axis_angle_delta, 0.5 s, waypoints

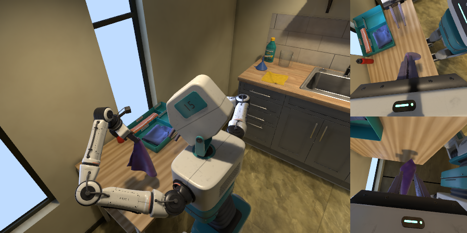R 407 -150 206, -1 88 -47, -100 0 0, 39. L 408 115 394, 0 -44 -90, -98 16 -8, 3. Base. Camera -289 524 1132, 55 -56 -62, -75 -66 -7

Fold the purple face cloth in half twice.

right position: 0.0 0.0 0.0
left position: -0.1 0.3 -0.4; rotation: 0.87 -0.29 -0.40 13.3; gripper: 0.0
base: 0.0 0.0 0.0
